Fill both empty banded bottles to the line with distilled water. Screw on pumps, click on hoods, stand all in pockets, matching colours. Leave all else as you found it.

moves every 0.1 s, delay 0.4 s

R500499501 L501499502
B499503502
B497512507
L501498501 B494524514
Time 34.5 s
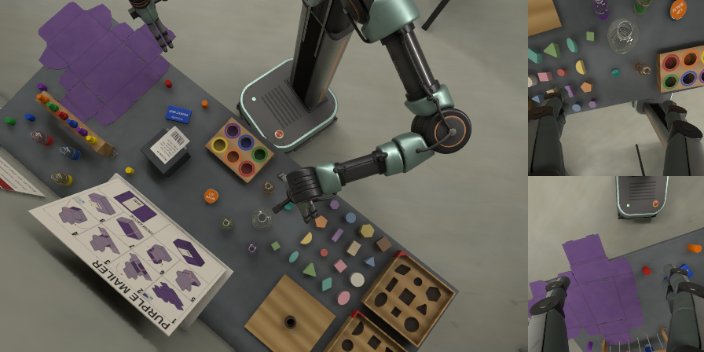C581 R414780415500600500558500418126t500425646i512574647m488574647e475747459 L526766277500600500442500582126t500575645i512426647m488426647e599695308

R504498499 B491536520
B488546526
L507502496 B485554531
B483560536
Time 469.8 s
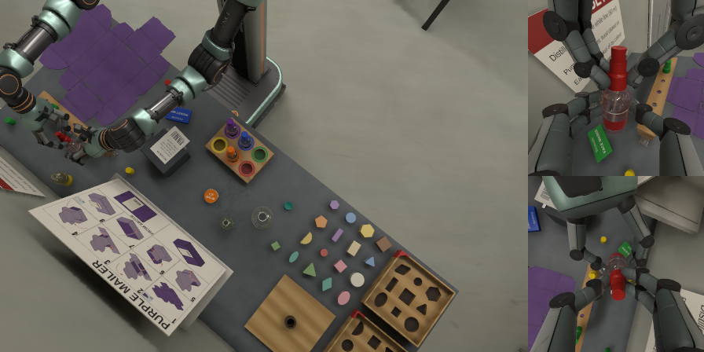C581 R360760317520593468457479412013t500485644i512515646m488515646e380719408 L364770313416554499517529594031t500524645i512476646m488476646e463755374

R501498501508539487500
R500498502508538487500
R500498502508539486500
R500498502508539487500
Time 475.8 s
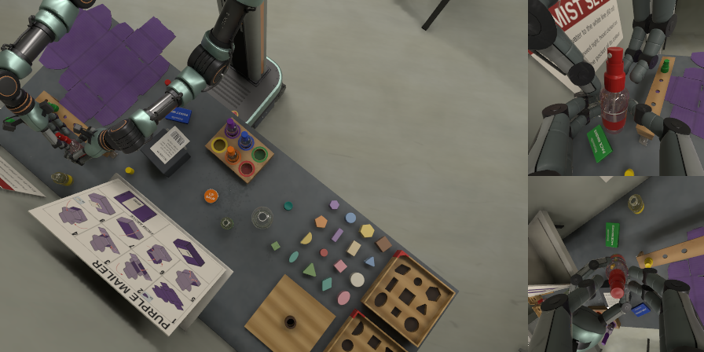C581 R360759316520593468454537580034t500474646i512525646m488525646e379716408 L364770313416554501519529594031t500522643i512474647m488474647e463754373

R478489536505491504500
R479512536507489505500
R482532534509488506500
R487543529509489507500
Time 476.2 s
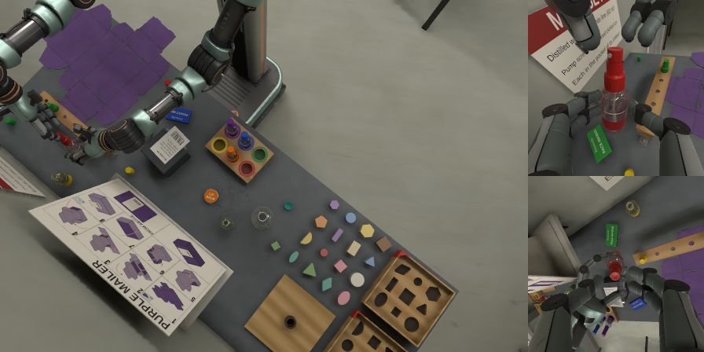C581 R356749321519593469452536580034t500474646i512525646m488525646e378717408 L364770313416554501519529594031t500522643i512474647m488474647e463754373

R489546525508490508500
R491549523508490508500
R493547521508491508500
R494545520508491508500
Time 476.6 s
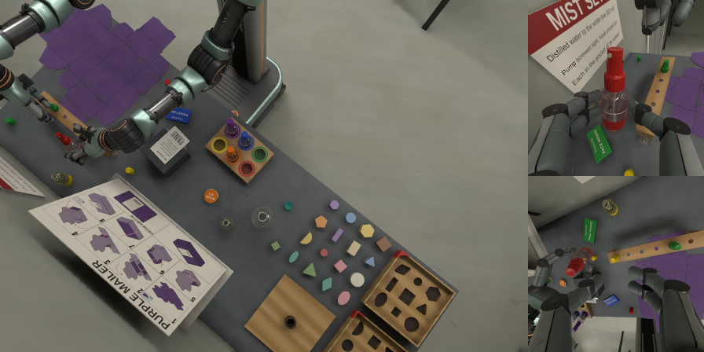C581 R348756335516597482438524575034t500474646i512525646m488525646e375723412 L364770313416554501519529594031t500522643i512474647m488474647e463754373

R495538517506492507500
R496526512504495505500
R499515508502497503500
R500505504501499501500
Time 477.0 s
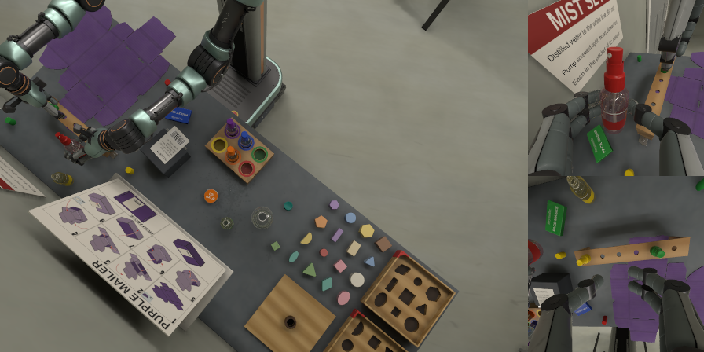C581 R343778345505600496425507566034t500474646i512525646m488525646e379733417 L364770313416554501519529594031t500522643i512474647m488474647e463754373

hold
hold
hold
hold
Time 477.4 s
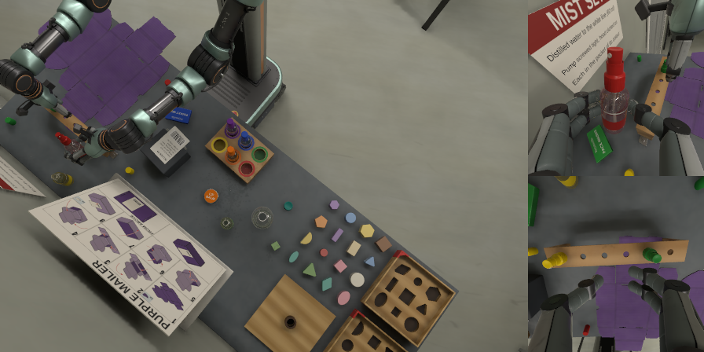C581 R342786349501600500422501562034t500474646i512525646m488525646e380736418 L364770313416554501519529594031t500522643i512474647m488474647e463754373

hold
R501498501
hold
hold
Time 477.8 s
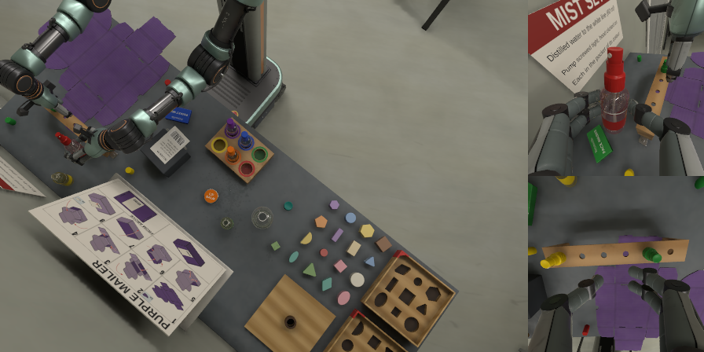C581 R342786349501600500422501562034t500474646i512525646m488525646e380736418 L364770313416554501519529594031t500522643i512474647m488474647e463754373

hold
hold
hold
B498501500
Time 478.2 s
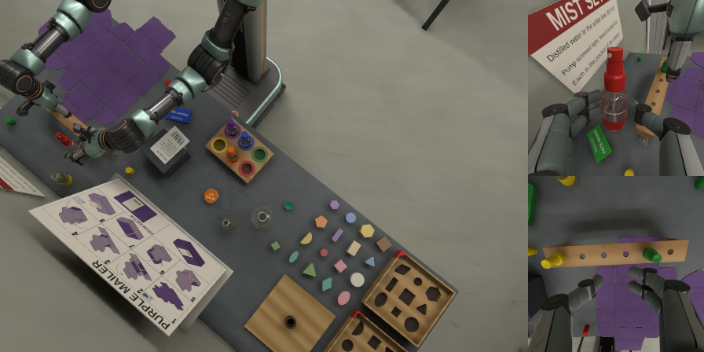C581 R342786348501600500422501562034t500474646i512525646m488525646e380736418 L364770313416554501519529594031t500522643i512474647m488474647e463754373

B492505500
B483511500
B473518500
R505496502 B463524500
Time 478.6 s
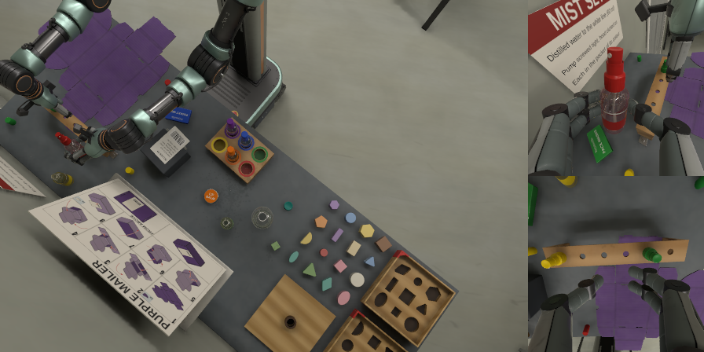C581 R342786348501600500422501562034t500474646i512525646m488525646e380736418 L364770313416554501519529594031t500522643i512474647m488474647e463754374

R506496502 B455529499
B449532499
B444535500
B442537500
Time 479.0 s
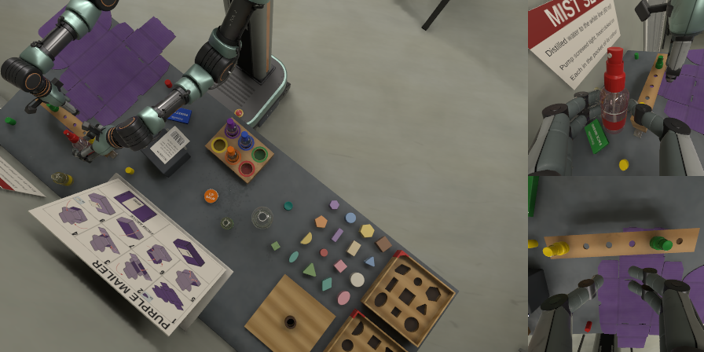C581 R352786352501600500422501562034t500474646i512525646m488525646e391736422 L374771317416554501519529594031t500522643i512474647m488474647e475755378

B442537500
B442537499
B444536499
B448534499
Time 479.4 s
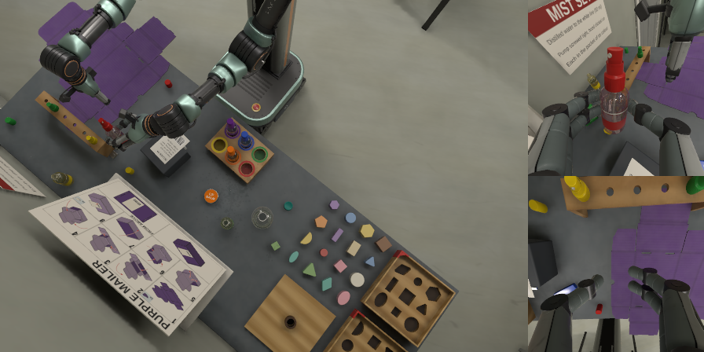C581 R374786360501600500422501562034t500474646i512525646m488525646e409736429 L396770325416554501519529594031t500522643i512474647m488474647e493754384

B454530500
B462524500
B470519500
B480512500
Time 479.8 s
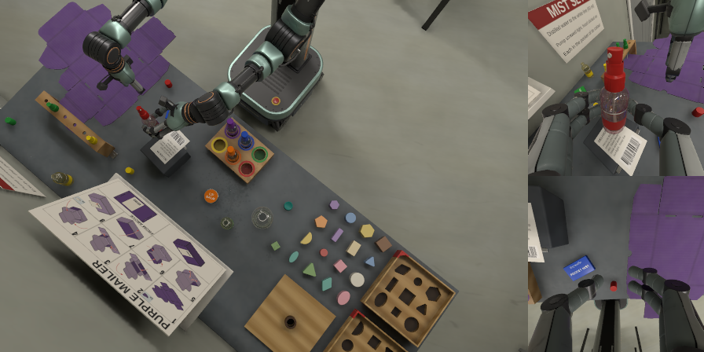C581 R400786370501600500422501563034t500474646i512525646m488525646e435736438 L422770335416554501520529594031t500522643i512474647m488474647e519754393

B490506500
hold
hold
hold
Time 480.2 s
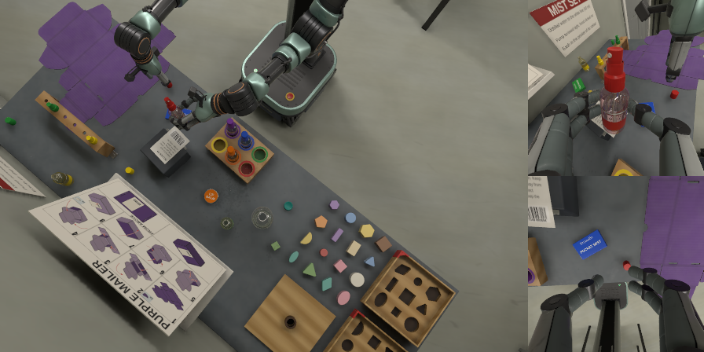C581 R418785376500600500422500563034t500474646i512525646m488525646e456735445 L441770341416554501519529594031t500522643i512474647m488474647e539754400

hold
hold
hold
hold
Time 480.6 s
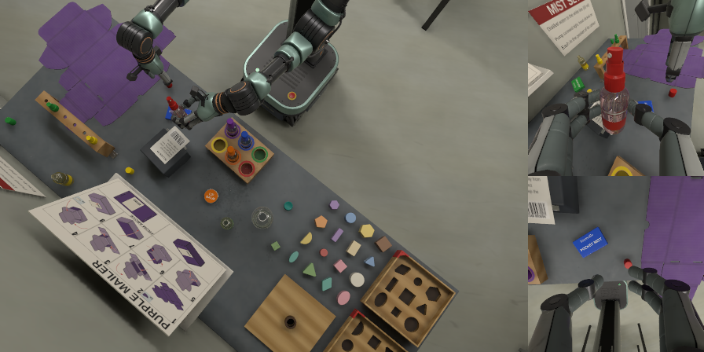C581 R417786376501600500422501563034t500474646i512525646m488525646e456735446 L440771341416554501520529594031t500522643i512474647m488474647e540754401

hold
hold
hold
hold
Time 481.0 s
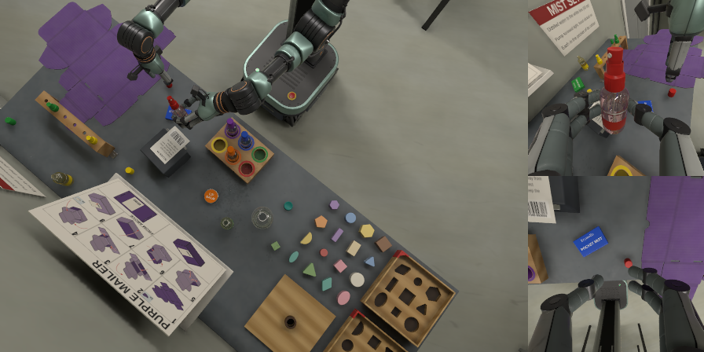C581 R419786376501600500422500563034t500474646i512525646m488525646e457736446 L441770341416554501520529594031t500522643i512474647m488474647e540754401

hold
hold
R500504504
R499512506
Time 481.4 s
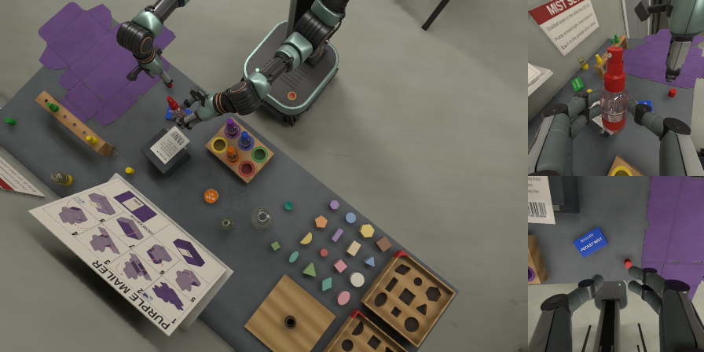C581 R418786376501600500422501563034t500474646i512525646m488525646e457736446 L440770341416554501520529594031t500522643i512474647m488474647e540754401

R498524512
R497533516
R497538519500499501500
R497536518
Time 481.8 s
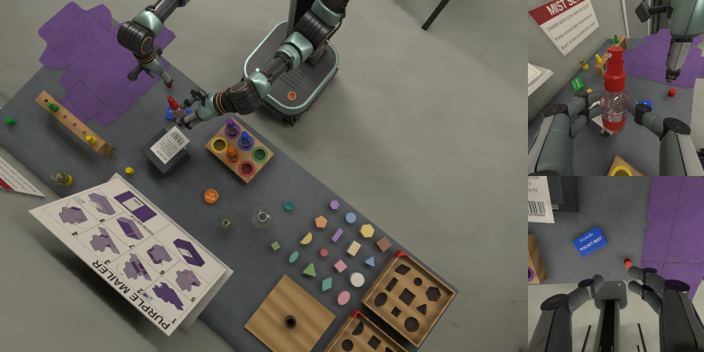C581 R418788377501600500422500563034t500474646i512525646m488525646e457737447 L440770341416554501520529594031t500522643i512474647m488474647e540754401

R498528515
R499518510
R500507505
hold
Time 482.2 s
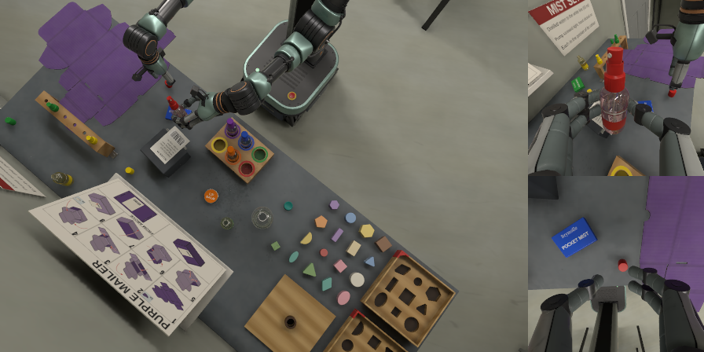C581 R417803384500600500422500562034t500474646i512525646m488525646e458743452 L440770341416554501520529594031t500522643i512474647m488474647e540754401

hold
hold
hold
hold
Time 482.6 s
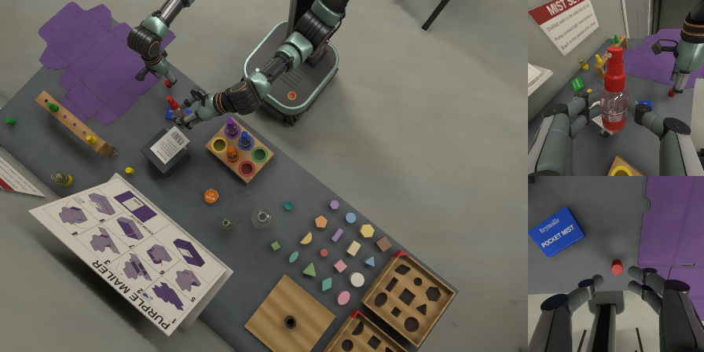C581 R416808386500600500422500562034t500474646i512525646m488525646e458746454 L440770341416554501520529594031t500522643i512474647m488474647e540754401

hold
hold
hold
hold
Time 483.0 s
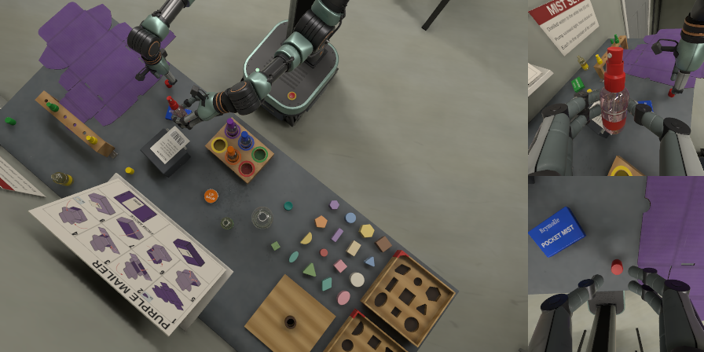C581 R416808386500600500422500562034t500474646i512525646m488525646e458746454 L440770341416554501520529594031t500522643i512474647m488474647e540754401

hold
hold
hold
hold
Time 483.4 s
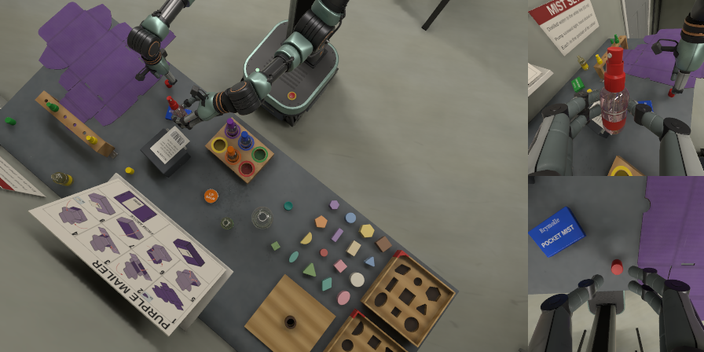C581 R416808386500600500422500562034t500474646i512525646m488525646e458746454 L440770341416554501520529594031t500522643i512474647m488474647e540754401

hold
R501505500
R501512500
R501521500
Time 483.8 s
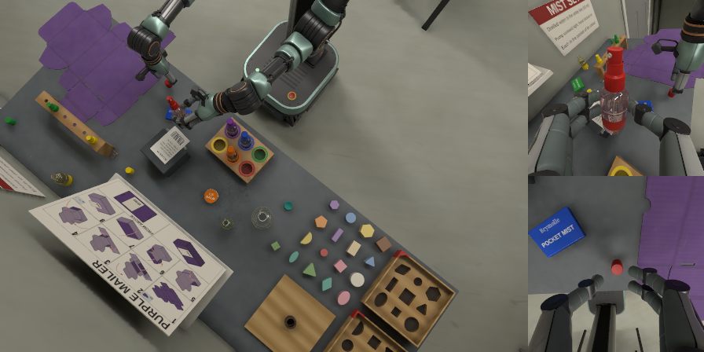C581 R416808386500600500422500562034t500474646i512525646m488525646e458746454 L440770341416554501520529594031t500522643i512474647m488474647e540754401

R500526500499500500500t500504500i500496500m500497500
R501523501t500505500m500496500
R501515502t500505500i500496500m500496500
R501506501t500505500i500496500m500496500
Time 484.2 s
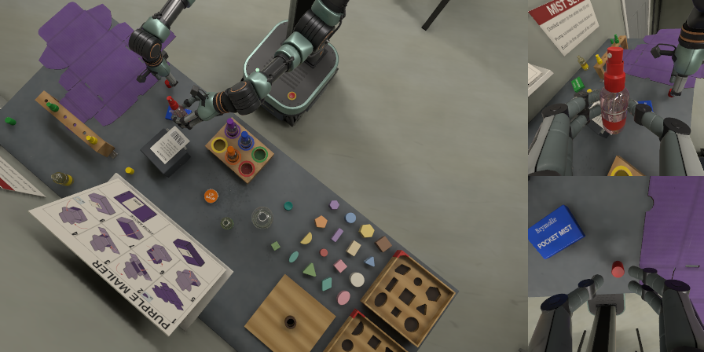C581 R416813385500600500421500562034t500474646i512525646m488525646e457745454 L440770341416554501520529594031t500522643i512474647m488474647e540754401

R501501501t500505500i500496500m500496500
Rt500505500i500496500m500496500
Rt500505500i500496500m500496500
Rt500505500i500496500m500496500
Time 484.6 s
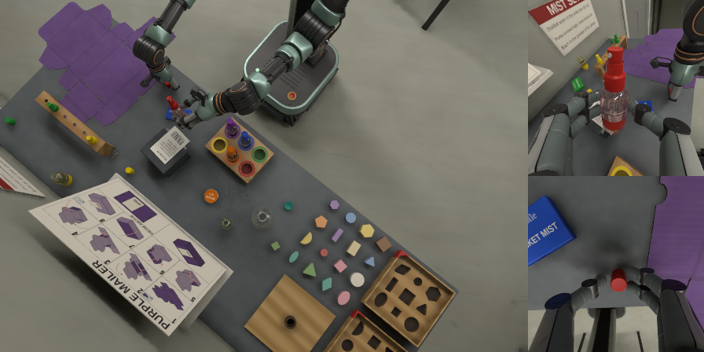C581 R416820385500600500422500562024t500480646i512521646m488520646e456743453 L440770341416554501520529594031t500522643i512474647m488474647e540754401

Rt500501500i500496500m500501500
Rt500506498i500496499m500496499
Rt500518491i500488495m500487495
Rt500527485i500480491m500478491
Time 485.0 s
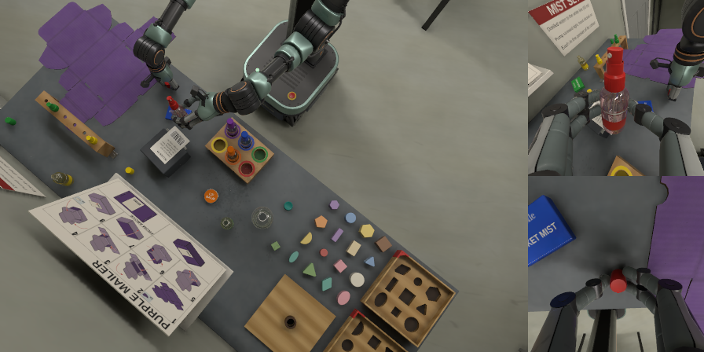C581 R416820385500600500422500562015t500484646i512517647m488517647e456743453 L440770341416554501520529594031t500522643i512474647m488474647e540754401

Rt500521489i500484493m500483493
Rm500482492
Rt500519491
hold
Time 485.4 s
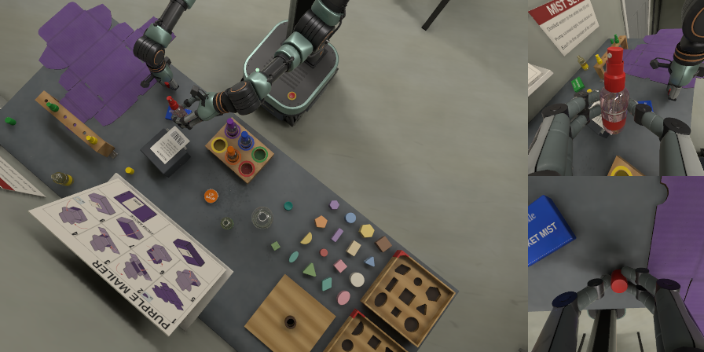C581 R416820385500600500421500562012t500487645i512515646m488517646e456743453 L440770341416554501520529594031t500522643i512474647m488474647e540754401

Rm500482493
hold
hold
hold
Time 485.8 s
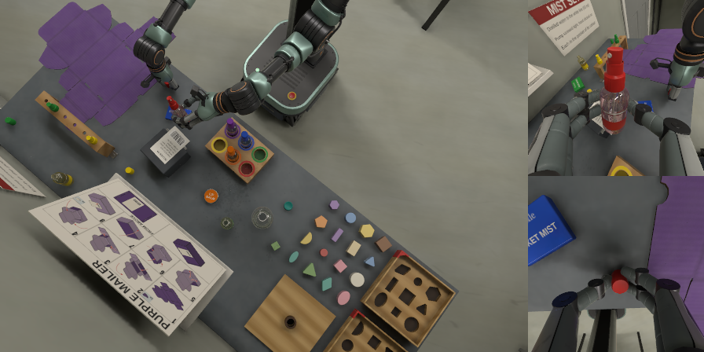C581 R416820385500600500421500562011t500487644i512515646m488516646e456743453 L440770341416554501520529594031t500522643i512474647m488474647e540754401

hold
R501493502 L503502500
R501486502 L505505499499499499500
R501474500 L506504499498499498500
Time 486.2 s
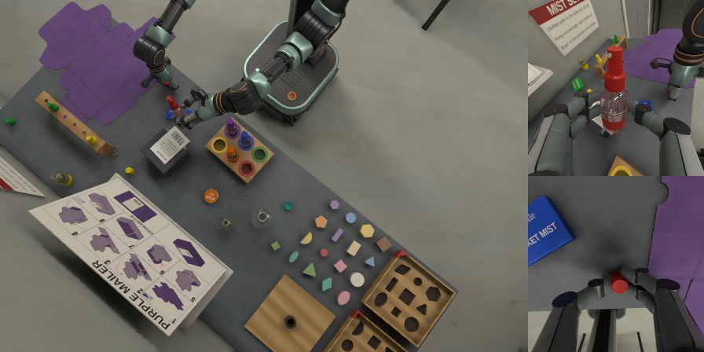C581 R416820385500600500421500562011t500487645i512515646m488516646e456743453 L440770341416554501520529594031t500522643i512474647m488474647e540754401

R502465498500499499500 L504499501497499498500
R504456492498498498500 L500495503497499498500
R506454486496498496500t500522488i500482492m500480491 L497493504498499498500
R508451481495497495500 L497493503
